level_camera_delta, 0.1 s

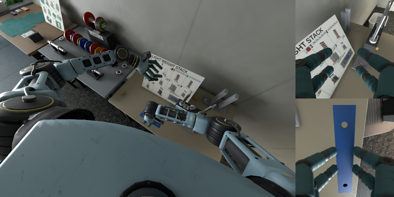R 18 701 177, 0 100 1, -54 0 -84, 23, tips 19 -19 129, 19 20 130, -19 20 130, -19 -19 130. L 61 446 382, 86 51 -8, -9 0 -100, 42, tips 19 29 131, 19 -29 131, -19 -29 131, -19 29 131. Base. Camera 784, 0 90 44, 100 0 0

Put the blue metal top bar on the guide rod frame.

R549451487499500500485t500528486i500458473m500459473r500541473 L501500500500500500500i500500500m500500500r500500500 B500500500
